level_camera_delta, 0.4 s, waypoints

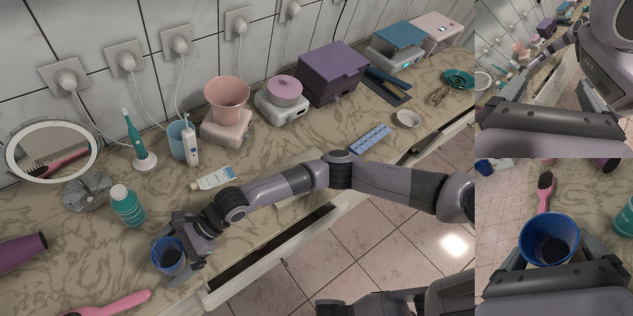R -137 660 167, -70 57 -43, -52 0 85, 94. L 213 255 -120, 15 52 84, 80 43 -41, 94. Camera 701, 3 82 57, 100 -4 0

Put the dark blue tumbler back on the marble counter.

R507494504500500500500
